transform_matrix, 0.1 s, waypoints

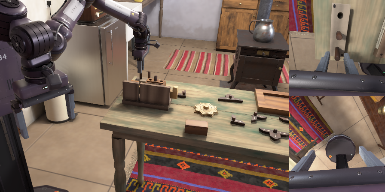R 443 27 284, 0 0 -100, 0 -100 0, 110. L 18 738 82, 0 0 -100, 50 -86 0, 34. Base. Camera 989 -182 660, -62 61 -49, 69 72 1
right matrix: 1.000 0.000 -0.002 0.443 0.000 -1.000 -0.002 0.027 -0.002 0.002 -1.000 0.284; gripper: 0.110
left matrix: 0.864 0.503 0.003 0.018 0.503 -0.864 0.001 0.738 0.003 0.001 -1.000 0.082; gripper: 0.034
base: 0.000 0.000 0.000

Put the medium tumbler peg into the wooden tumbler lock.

right matrix: 1.000 0.000 -0.001 0.443 0.000 -1.000 -0.001 0.028 -0.001 0.001 -1.000 0.284
left matrix: 0.861 0.509 -0.004 0.019 0.509 -0.861 0.001 0.738 -0.003 -0.003 -1.000 0.078
